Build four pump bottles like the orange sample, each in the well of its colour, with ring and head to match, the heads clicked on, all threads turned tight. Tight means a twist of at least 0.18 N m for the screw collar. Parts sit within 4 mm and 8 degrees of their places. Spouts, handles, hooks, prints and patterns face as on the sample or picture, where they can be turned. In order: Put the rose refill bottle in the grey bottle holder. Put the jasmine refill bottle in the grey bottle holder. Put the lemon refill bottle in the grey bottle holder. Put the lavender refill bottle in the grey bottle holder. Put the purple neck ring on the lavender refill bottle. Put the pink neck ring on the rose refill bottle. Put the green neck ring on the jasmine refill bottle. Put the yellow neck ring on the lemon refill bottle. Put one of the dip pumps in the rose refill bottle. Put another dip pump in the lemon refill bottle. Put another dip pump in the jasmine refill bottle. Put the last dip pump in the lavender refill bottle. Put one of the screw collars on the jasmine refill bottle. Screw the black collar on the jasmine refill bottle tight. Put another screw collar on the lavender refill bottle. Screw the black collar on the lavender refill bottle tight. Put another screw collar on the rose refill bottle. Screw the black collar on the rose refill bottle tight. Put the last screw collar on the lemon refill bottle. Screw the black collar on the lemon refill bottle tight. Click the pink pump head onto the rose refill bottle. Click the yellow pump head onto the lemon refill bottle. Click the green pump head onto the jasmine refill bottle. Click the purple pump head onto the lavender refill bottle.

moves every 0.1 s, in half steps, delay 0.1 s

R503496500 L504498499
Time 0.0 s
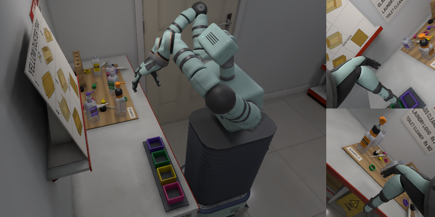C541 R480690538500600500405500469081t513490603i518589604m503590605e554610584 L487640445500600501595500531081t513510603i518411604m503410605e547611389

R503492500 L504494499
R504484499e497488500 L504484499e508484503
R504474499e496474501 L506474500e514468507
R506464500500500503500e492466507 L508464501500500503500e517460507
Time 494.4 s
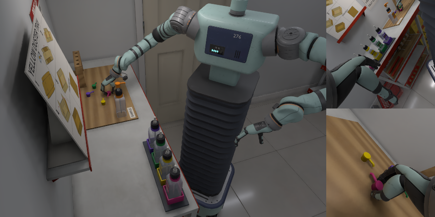C541 R424715533500600500406500467023t513520604i518556606m504554606e500646585 L587675402500600500600500504081t513510603i518411604m503410605e674597406

Rt499504500i500493500m500494500
Rt499500500i500498499m500494499
Rt500504499i500496499m500499499
Rt501509498i500495498m500499498
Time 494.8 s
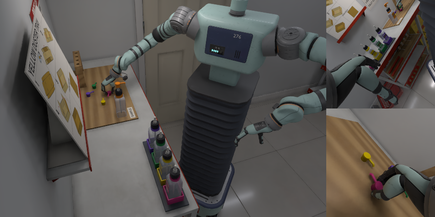C541 R424715533500600500406500467018t513520605i518552606m504549606e500646585 L587675402500600500600500504081t513510603i518411604m503410605e674597406

Rt501512497i499494498m500499498
Rt501509498i499495498m500498499
Rt501509498i499494498m500497499
hold
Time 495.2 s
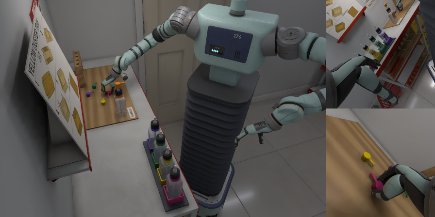C541 R424715533500600500406500467016t513522604i517552605m504550605e500646585 L587675402500600500600500504081t513510603i518411604m503410605e674597406

R502494499i500493498
R502478499500496500500
R500460497500492500500t500509498
R500444484500482500500t500510498m500497499
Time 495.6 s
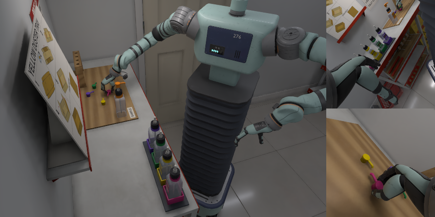C541 R424712533500600500406500465016t513522604i518552605m504550605e499644586 L587675402500600500600500504081t513510603i518411604m503410605e674597406

R499434469500472500500
R501432443500468500500i499492498m500496499
R502432424500468500500t501511497
R505438411499468498500
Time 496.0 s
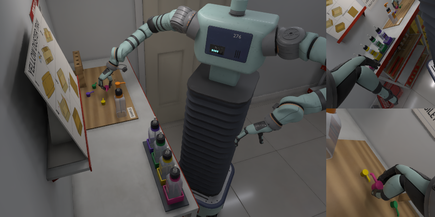C541 R424698524499600500416500446015t513523604i518552606m503550605e492633589 L587675402500600500600500504081t513510603i518411604m503410605e674597406

R506444404499470498500
R508450403500472500500
R511454400498474501500
R515458402499476498500
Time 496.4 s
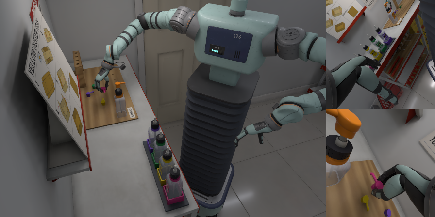C541 R426687502499600500430500429015t513523604i517552606m503549606e478625583 L587675402500600500600500504081t513510603i518411604m503410605e674597406

R519460401499478498500
R521462399498478501500
R524464400498478501500
R529466400499478498500
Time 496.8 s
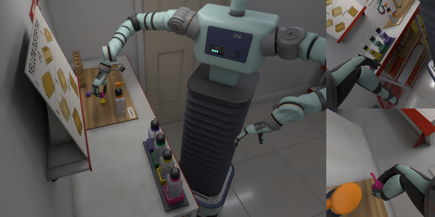C541 R429679480499600500443500418015t513523604i517552606m503549606e466622570 L587675402500600500600500504081t513510603i518411604m503410605e674597406

R532468400499478498500
R536470402499478498500e473530423
R539470402499480498500e478534421
R543472404497480500500
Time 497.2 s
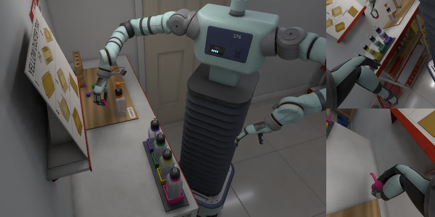C541 R436673457500600500458500409015t513523604i517552606m503549606e458625554 L587675402500600500600500504081t513510603i518411604m503410605e674597406

R547474405497478500500
R552474407499478498500
R556476409500480500500
R558478412498480501500
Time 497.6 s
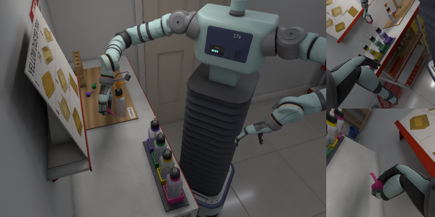C541 R446667436500600500473500404015t513523604i517552606m503549606e454631534 L587675402500600500600500504081t513510603i518411604m503410605e674596406

R561478412497480500500
R565478416499480498500
R568480420497478500500 L500496503
R569482421497478500500e524512412 L486494499497494505500
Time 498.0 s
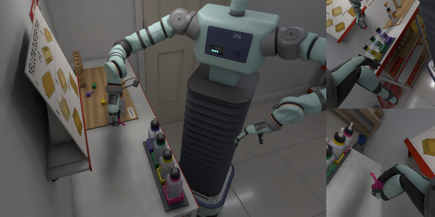C541 R460663416500600500488500401015t513523604i517552606m503549606e455633513 L587675402500600500600500504081t513510603i518411604m503410605e674596406

R573482423500478500500e530508410 L469490498495486512500
R576484426500478500500 L456486496492480518500
R578484429497478500500 L447482494490476522500
R581484432497476500500 L442482492491476524500
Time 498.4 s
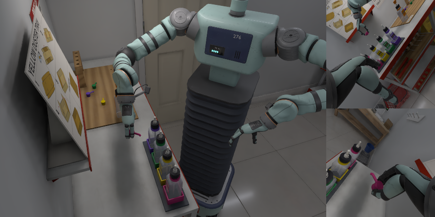C541 R476660398500600500506500400015t513523604i517552606m503549606e461634494 L579673400490599495598510515081t513510603i518411604m503410605e673601405

R582486433497474500500 L442482492490476525500
R585490436500474500500 L441482493489474523500
R585490439500472500500 L440482492489474523500
R585492442497468500500 L440482492489474523500
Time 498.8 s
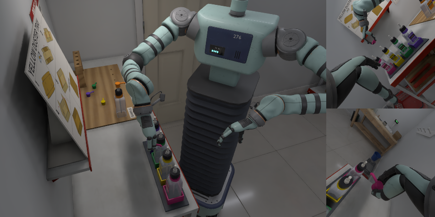C541 R495658382500600500526500403015t513523604i517552606m503549606e471632476 L565669398475596485590528532081t513510603i518411604m503410605e670615404

R581496447497466500500 L441482493489474523500
R568500462499466498500 L441482493490474525500
R549502473499468498500 L442484495489476523500
R528502486497474500500 L451486498490480519500
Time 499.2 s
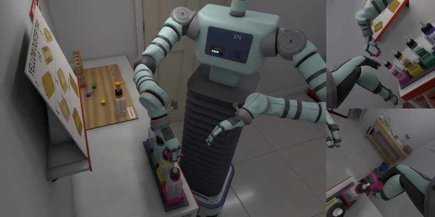C541 R511659371501600500550500413015t513523604i517552606m503549606e485628462 L552666395463589472576546546081t513510603i518411604m503410605e660633404

R511502498497482500500 L462490499493484514500
R503500503499490498500 L477494501495490507500
hold
hold
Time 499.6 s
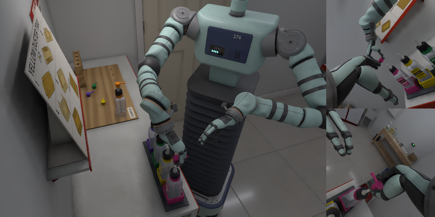C541 R514660369501600499560499420015t513523604i517552606m503549606e490626459 L545664394459584465567554551081t513510603i518411604m503410605e652645407

hold
hold
hold
R497498505 L500496506
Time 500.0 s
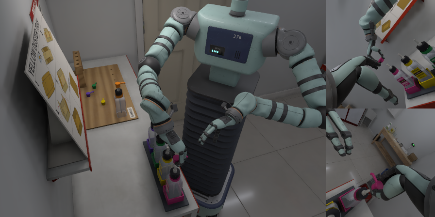C541 R514660369501600499560499420015t513523604i517552606m503549606e490626459 L545664394459584465567554551081t513510603i518411604m503410605e652645407

hold
hold
R500496503501500502500 L500498503
hold
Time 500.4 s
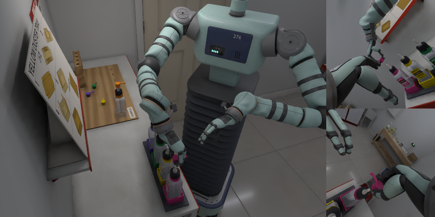C541 R514660370501600499560499420015t513523604i517552606m503549606e489626459 L545664394459584465567554551081t513510603i518411604m503410605e652645407

R501498504498500501500 L497498500
R502508506496496501500 L478500490
R501520507494492502500 L457502479498496501500e457502487
R500522506496492501500 L440506468498494501500
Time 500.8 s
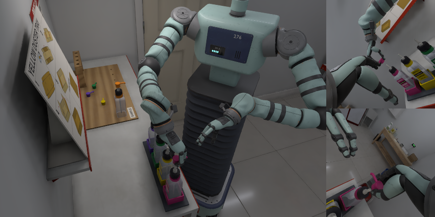C541 R514661370500600498562499421015t513523604i517552606m503549606e489627459 L542665392459584464567554551081t513510603i518411604m503410605e650645407

R498520504 L432506461500494500500
R500516503 L440504462
R501510504 L453502467
L468498475
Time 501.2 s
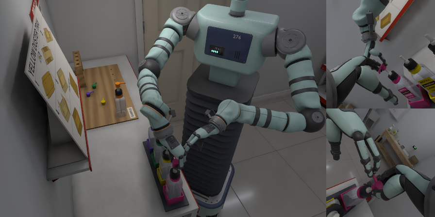C541 R514666370500600497564498423015t513523604i517552606m503549606e490630460 L528667383460584463565554553081t513510603i518411604m503410605e636646405

L477498483
L482502489e479492494
L486508491
R500502503 L493510495
